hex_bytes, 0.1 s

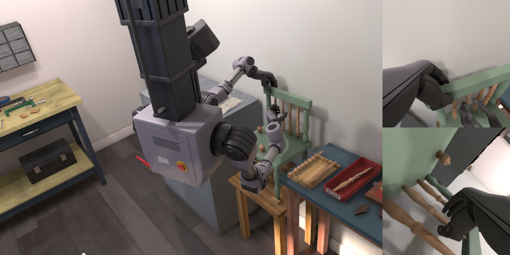R 332 981 1564, 76 -2 66, -65 10 75, 30, tips 15 24 124, 23 70 126, 5 69 125, -13 70 122, -33 70 110. L 298 871 1630, 30 87 -40, -82 2 -58, 19, tips 15 -31 124, 22 -65 126, 5 -65 125, -12 -65 122, -32 -66 109. Base. Camera 1110, -9 53 84, 99 16 0

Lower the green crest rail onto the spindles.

7847E17447FA853812AFB800800800800800800800800800800800800800800800800800800800800800F4C800800800800800800800800800800800800800800800800800800
